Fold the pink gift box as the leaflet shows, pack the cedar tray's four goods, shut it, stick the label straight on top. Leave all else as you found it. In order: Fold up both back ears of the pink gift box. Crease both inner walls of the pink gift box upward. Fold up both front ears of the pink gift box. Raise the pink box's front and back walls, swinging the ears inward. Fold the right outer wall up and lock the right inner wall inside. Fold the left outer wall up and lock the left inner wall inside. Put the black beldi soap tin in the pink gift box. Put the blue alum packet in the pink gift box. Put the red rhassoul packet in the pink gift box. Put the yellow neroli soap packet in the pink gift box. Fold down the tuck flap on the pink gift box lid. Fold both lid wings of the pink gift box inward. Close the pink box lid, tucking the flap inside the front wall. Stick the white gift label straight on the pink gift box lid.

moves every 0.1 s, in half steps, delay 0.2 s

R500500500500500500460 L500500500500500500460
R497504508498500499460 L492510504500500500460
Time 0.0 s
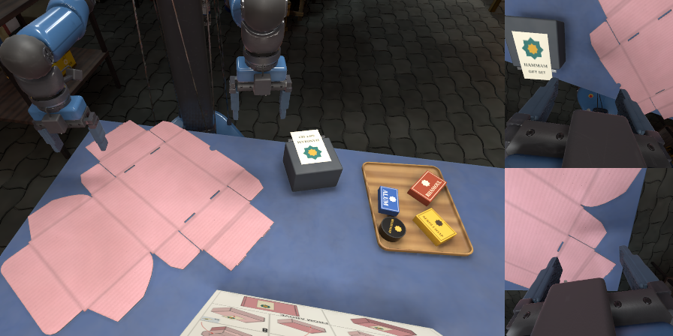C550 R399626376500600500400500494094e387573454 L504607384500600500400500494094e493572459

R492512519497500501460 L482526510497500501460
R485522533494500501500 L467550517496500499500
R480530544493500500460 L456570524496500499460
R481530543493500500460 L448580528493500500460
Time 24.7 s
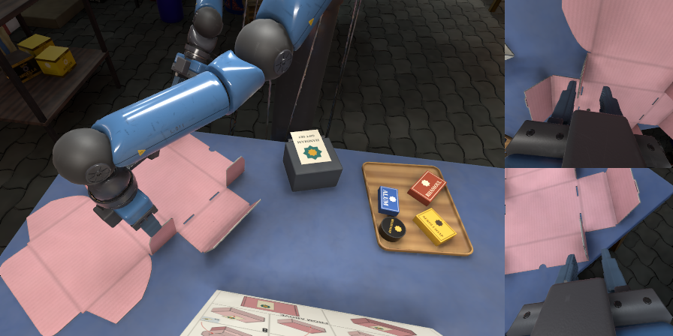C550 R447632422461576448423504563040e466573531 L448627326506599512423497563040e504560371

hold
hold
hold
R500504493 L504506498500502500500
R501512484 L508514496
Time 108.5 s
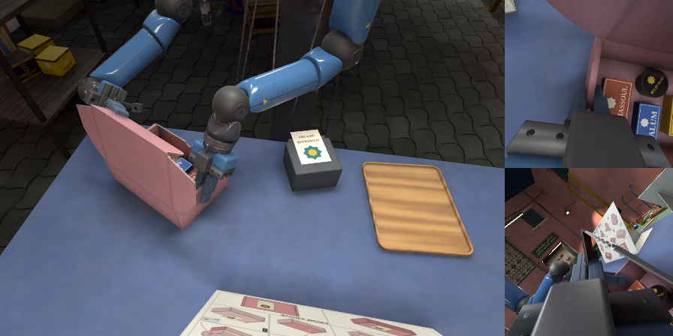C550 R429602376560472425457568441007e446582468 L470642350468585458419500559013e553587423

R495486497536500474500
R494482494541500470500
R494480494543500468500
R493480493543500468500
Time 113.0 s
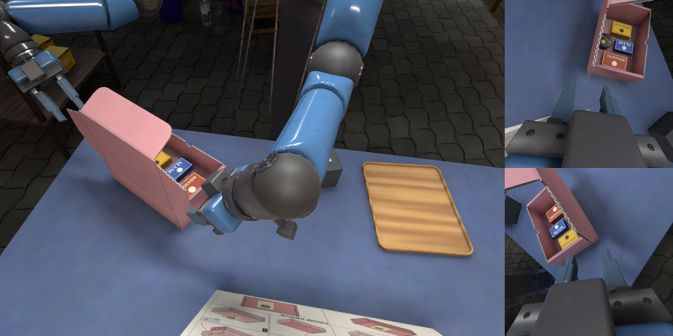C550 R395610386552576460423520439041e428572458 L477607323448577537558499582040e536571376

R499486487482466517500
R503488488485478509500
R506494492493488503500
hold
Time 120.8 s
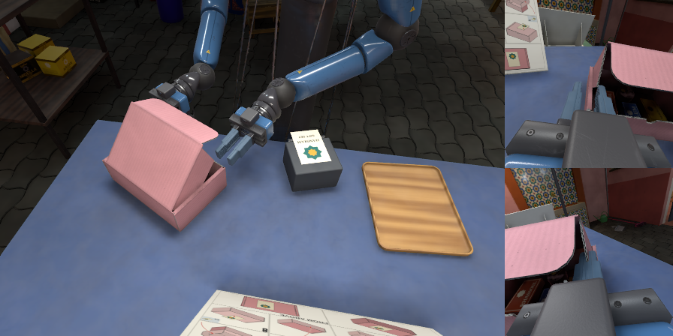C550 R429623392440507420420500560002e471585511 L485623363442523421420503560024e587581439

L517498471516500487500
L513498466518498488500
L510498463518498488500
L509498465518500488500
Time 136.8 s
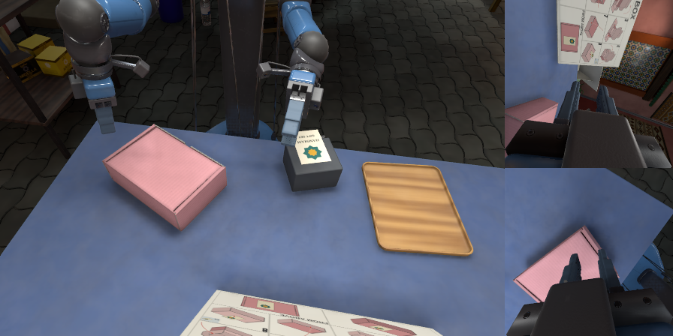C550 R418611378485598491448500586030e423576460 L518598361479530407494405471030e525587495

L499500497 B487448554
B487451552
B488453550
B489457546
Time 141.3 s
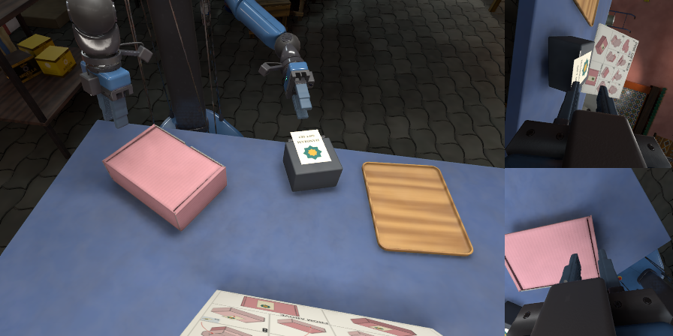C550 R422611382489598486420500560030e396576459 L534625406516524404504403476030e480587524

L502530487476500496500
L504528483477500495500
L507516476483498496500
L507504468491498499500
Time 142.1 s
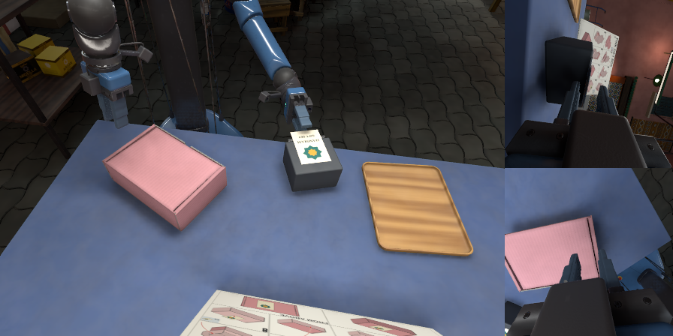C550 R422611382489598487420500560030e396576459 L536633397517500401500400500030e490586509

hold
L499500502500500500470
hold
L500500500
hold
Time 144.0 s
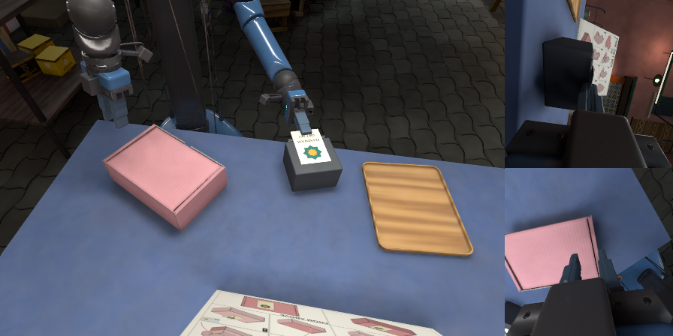C550 R422611382489599487420500560030e396576459 L536633396517500401500400500000e491586508

hold
L499480504
L498460511
L492444512
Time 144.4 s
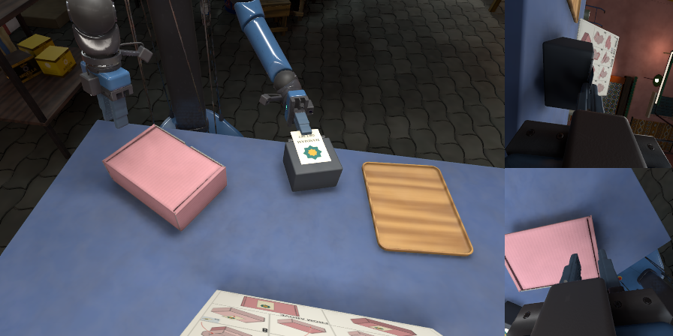C550 R422611382489599487420500560030e396576459 L536632396517500401500400500000e490586509

L482434505500504500500
L453440484500510500500
L427456462500516500500
L415472447501520498500
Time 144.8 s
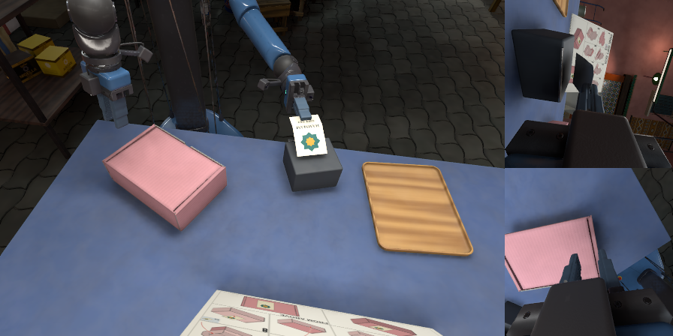C550 R422611382489598486420500560030e396576459 L531619396514501401500400499000e485587517

L415484439501522498500
L422492429501520498500
L432500422501518498500
L445506413500516500500
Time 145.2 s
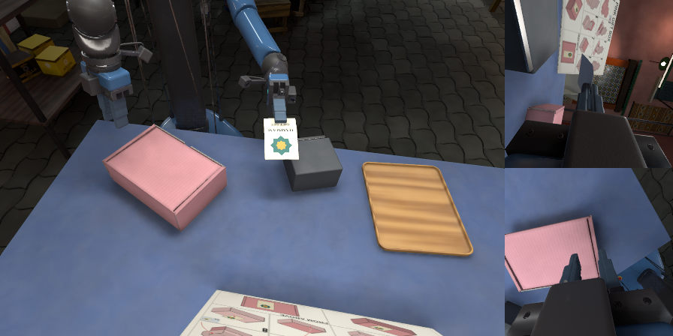C550 R422611382489598486420500560030e396576459 L512615382499502400499400498000e486587511

L454512410500516500500
L450514416501518498500
L436514434504522498500
L413508472507526497500
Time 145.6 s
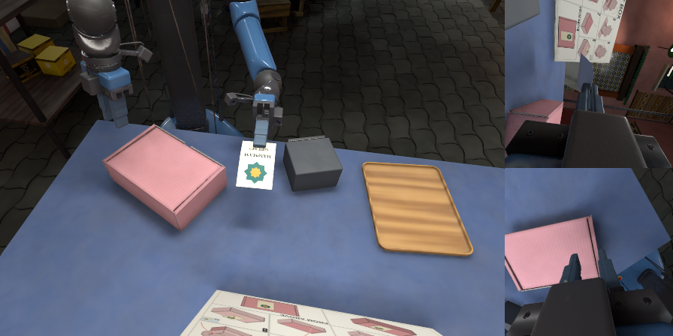C550 R422611382489598486420500560030e396576459 L501617363486502401498400499000e490582491

L399500508508528498500
L398494535511528498500
L401490548512526496500
L405492553509524497500
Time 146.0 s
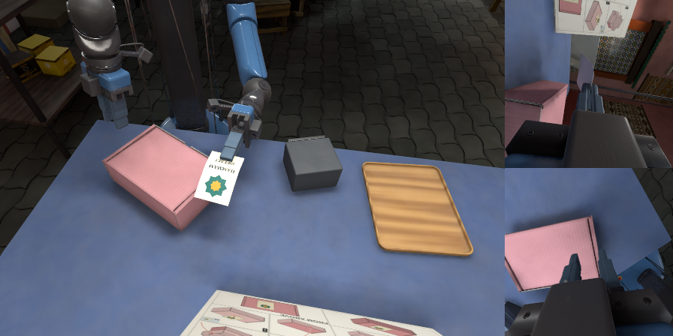C550 R422611382489599487420499560030e396576459 L480618362466508406495400493000e488582490

L406494555509524497500
L409496555511524498500
L417500553509522497500
L436508542507518497500
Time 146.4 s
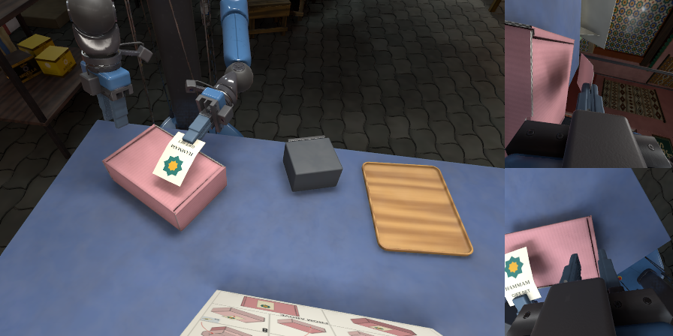C550 R422611382489599487420500560030e396576459 L459616373450517415491401486000e484585501

L458514527504512498500
L480510513503506499500
hold
hold
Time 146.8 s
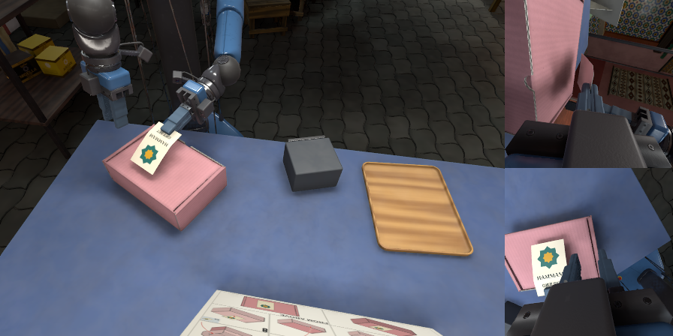C550 R422611382489598486420500560030e396576459 L448618380443521421488402483000e482586504

hold
hold
L500498500
hold
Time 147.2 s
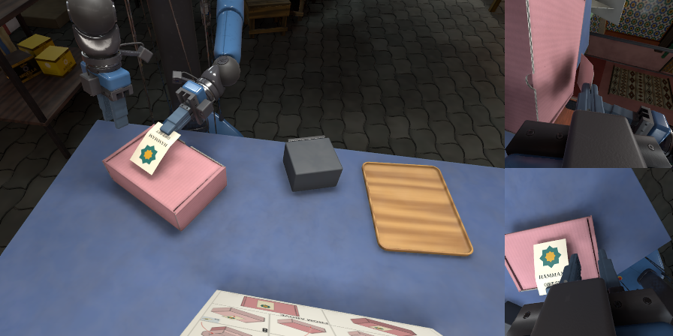C550 R422611382489598486420500560030e396576459 L449618380443521421488402483000e482586504

L500498500
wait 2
R506504494501500498500 L500506500
R514510486504500498500 L500514500
R525518473506500494500 L500518500
R534526463509498494500 L500520500
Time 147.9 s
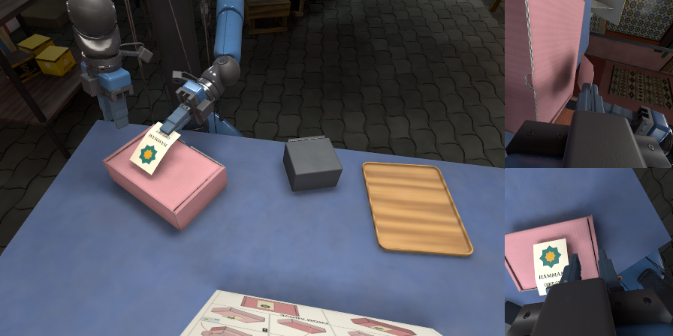C550 R423612381490599487420500560030e397575457 L449619380443521421488402483000e482586503

R539528456510498492500 L500522500
R540528457508498491500 L500522500
R538530460508498491500 L502522501
R533532464507500493500 L502522501
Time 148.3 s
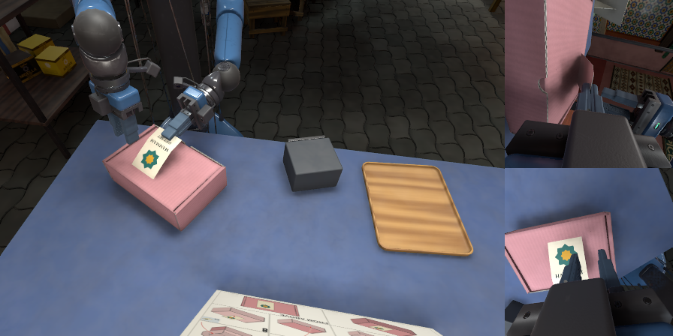C550 R431618372495600494420499560030e401566447 L449624380443521421488402483000e482586502

R522536474506500494500 L500518500
R512540486 L500514500
R504538493 L499508502
R501534498 L499502502
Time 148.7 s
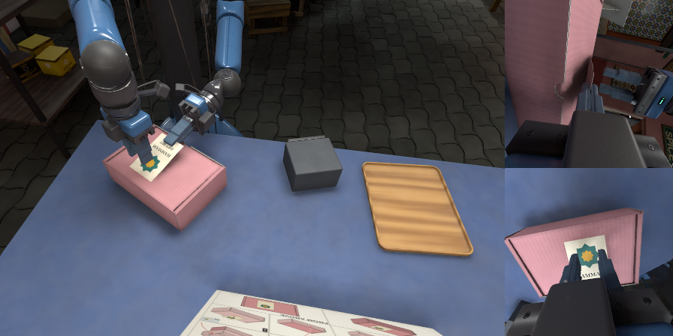C550 R437626366499600500419499559030e405556437 L449628380443521421488402483000e482585500

R499526502
R499516502
R500508500
hold
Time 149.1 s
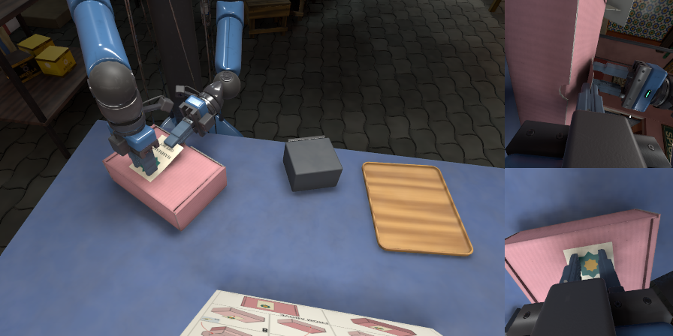C550 R437633365499600500419500559030e406555436 L449629380443521421488402483000e482585500

hold
L500500500500502500514
hold
hold
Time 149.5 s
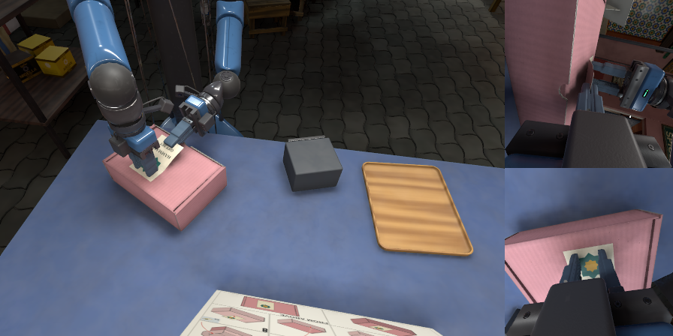C550 R437633365500600500419500559030e406555436 L449629380443521421488402483000e482585499

L499500502500500500500
L500500500
hold
L503500499
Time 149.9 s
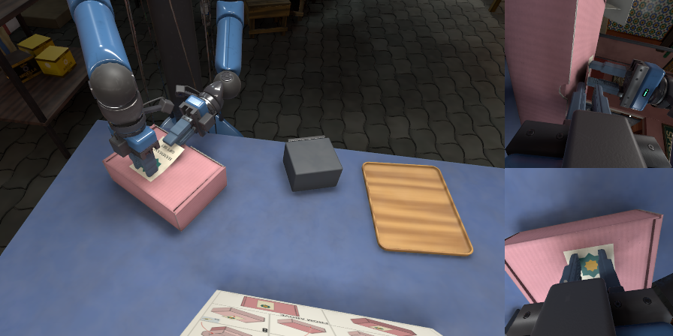C550 R437633365500600499419500559030e406555436 L448629380442521421488402483014e482585500

L506498506
L508496513
L512496518
L517494518
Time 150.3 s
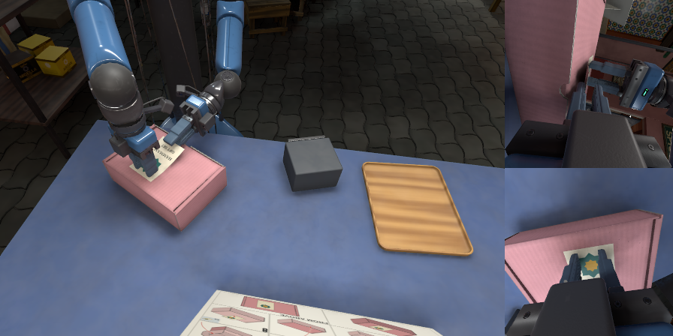C550 R437633365499600499419500559030e406555436 L449629381442521421487402483014e483585502

L526492512
R501502503 L537488498
R504496505 L556484477
R508488510 L571480458
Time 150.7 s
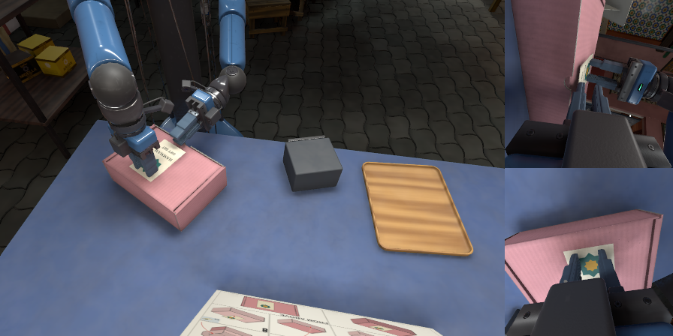C550 R438633365499600499419500559030e406555436 L454627384442521421488402483014e484586505

R515484522 L578478451
R522490532 L578478451
R521500530 L569480457
R516510523 L558482466
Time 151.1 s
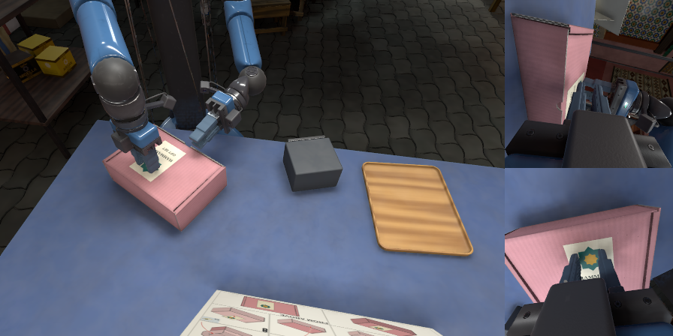C550 R440631369500600500419500559030e406559441 L470623375442521421488402483014e489583494

R510516514 L539488478
R503516507 L522494485
L509498494
R501502503
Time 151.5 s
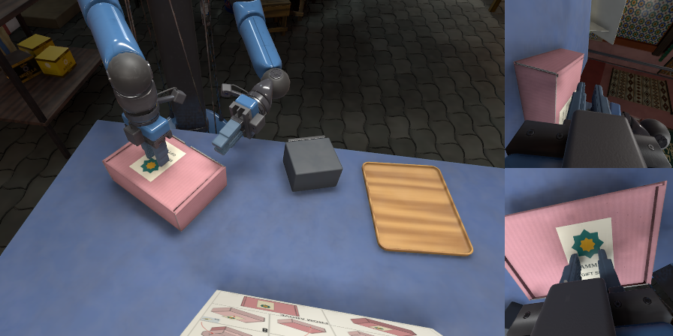C550 R443633373499600500419500559030e407561443 L481620369442521421488402483014e493580487

R503496507
R507488512
R516482520
R522486529
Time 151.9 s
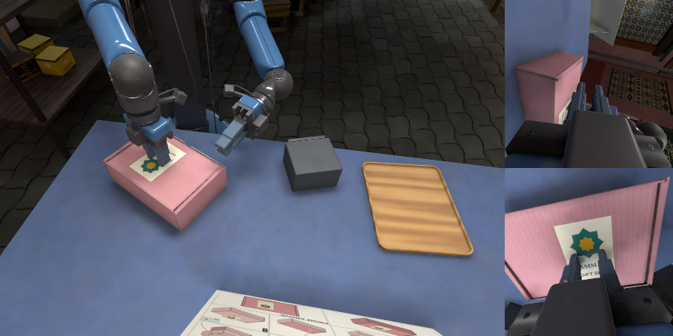C550 R444633374499600500419500559030e407562444 L482620368442521421488402483014e493580487

R521500530
R515510522
R508516513
R506516506
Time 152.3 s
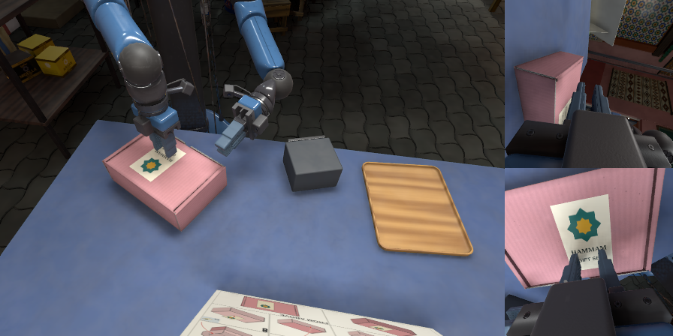C550 R448632380499600500419500559030e407565448 L482620368442521421488402483014e493580487

R502510501
R500504500
hold
hold
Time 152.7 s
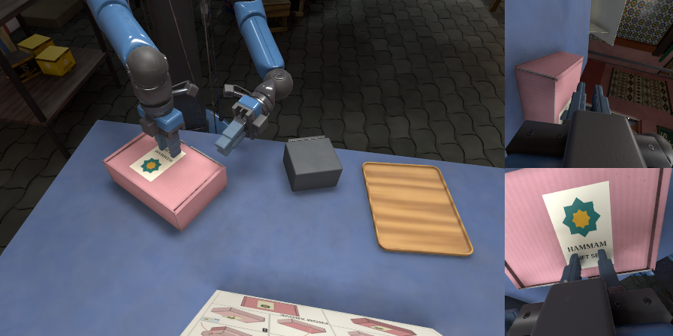C550 R449634381499600499419500559030e408565449 L482620368442521421488402483014e493580487

hold
hold
hold
L499500497
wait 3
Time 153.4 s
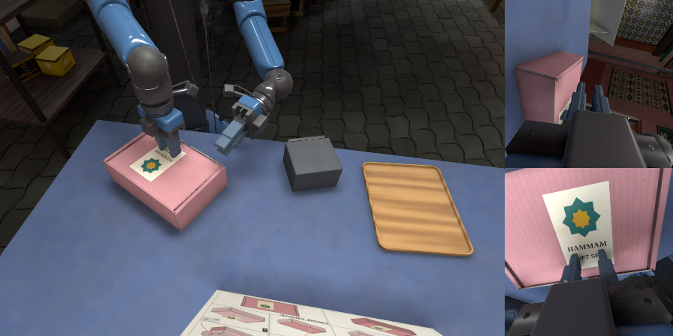C550 R449634381499600499419500559030e408565449 L482619368442521421488402483014e493580486

R500494500 L500502500500500500540
R499480502500500500540 L500502500500500500540
R492460504497500501500 L500500500500500500540
R482446512495500504500 L500498500500500500540
R464446526485500512500
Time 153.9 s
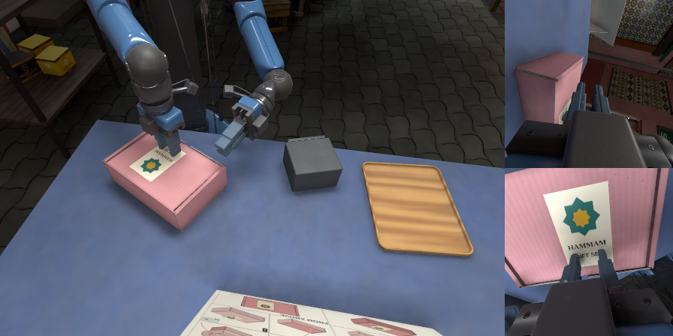C550 R449631381499600499419500559030e407567450 L482620368442521421488402483026e493580486

R449452538477500516500
R440456544475500520500
R437456545474500521500
R440460540475500520500
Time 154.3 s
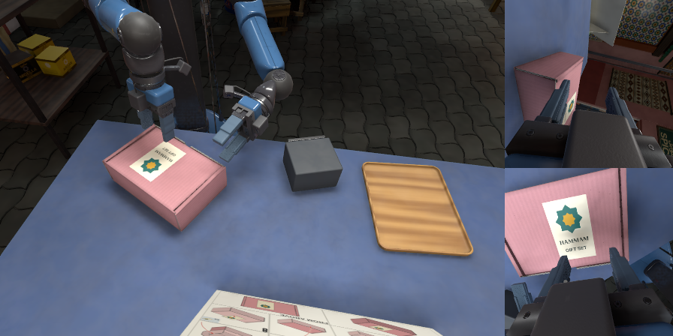C550 R440619387491599486419501559070e401576463 L482620368442521421488402483059e493580486

R452468533479500517500
R466478523487500513500
R478486515493500507500
hold
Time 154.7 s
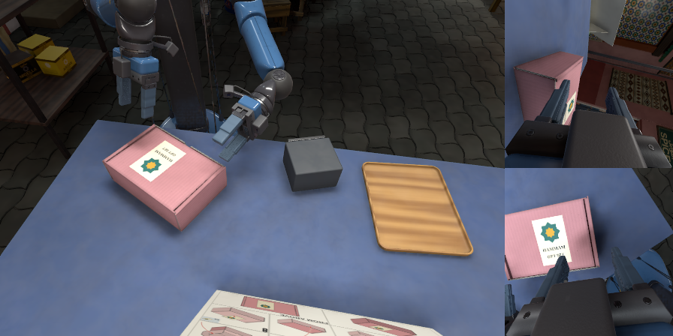C550 R428611395478593469419500559070e395582475 L482620368442521421488402483059e493580486

R499500502499500502500
R500500500
hold
hold
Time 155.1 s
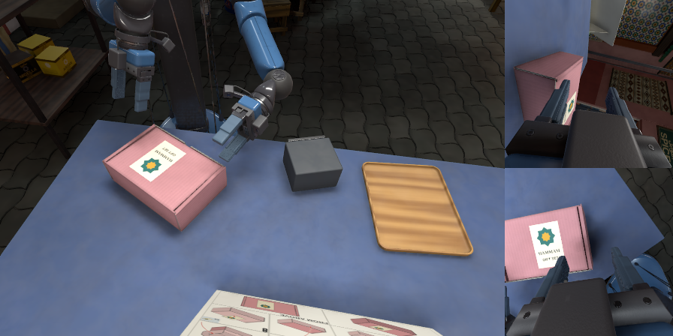C550 R426610396476591467419500559070e395583476 L482620368442521421488402483059e493580486

hold
L501498503
R503500499
hold
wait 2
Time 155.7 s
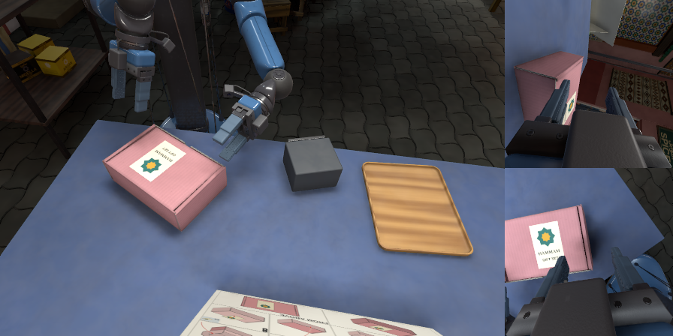C550 R426610396476591467419500559070e395582476 L482620368442521421488402483059e493580487

L509492504500500500511
L522482510
L542470516
L553464521
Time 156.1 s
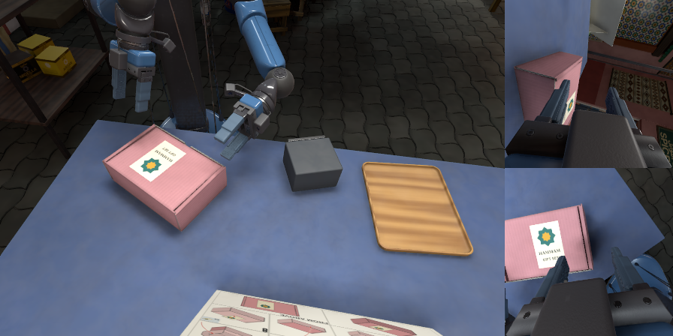C550 R426610396476591467419500559070e395582476 L484618369442521421488402483059e494581488

L546468518
L531478511
L514488504
hold
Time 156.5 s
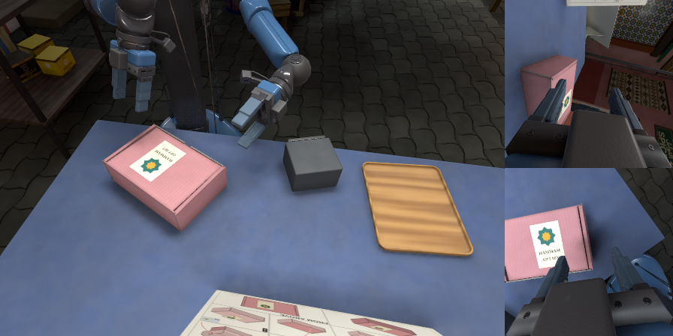C550 R426610396476591467419500559070e395582476 L494611373442521421488402483070e496581491

hold
L500500500
hold
hold
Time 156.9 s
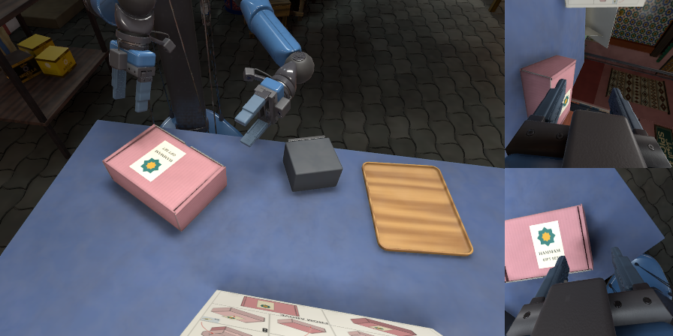C550 R426610396476591467419500559070e395582476 L494611373442521421488402483070e496581491

hold
hold
hold
hold
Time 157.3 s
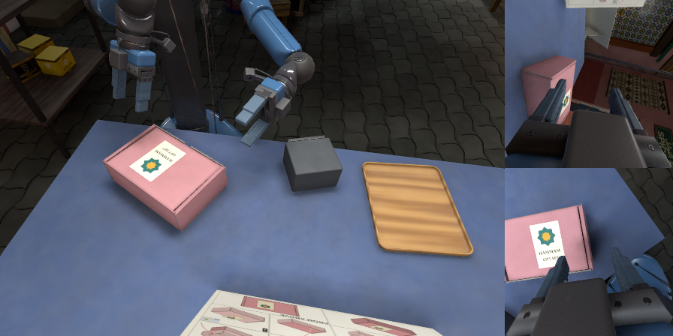C550 R426610396476591467419500559070e395582476 L495611373442521421488402483070e496581491

hold
hold
hold
hold
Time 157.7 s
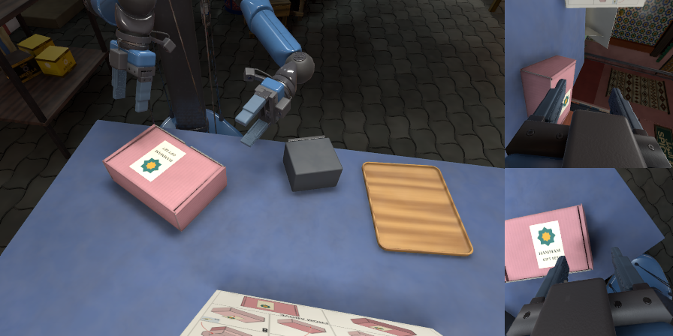C550 R426610396476591467419500559070e395582476 L495611373442521421488402483070e496581491

done
